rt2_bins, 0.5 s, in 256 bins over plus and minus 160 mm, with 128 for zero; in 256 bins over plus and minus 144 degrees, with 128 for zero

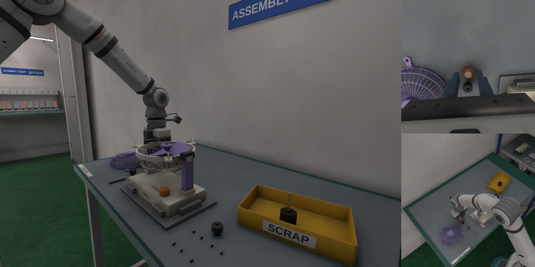R 598 -91 40, -1 0 -100, -25 -97 1, 34. Base. Camera 98 -593 275, 83 53 -19, 54 -84 1

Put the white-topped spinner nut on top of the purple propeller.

0 128 128 115 128 128 128 216 128 128 128
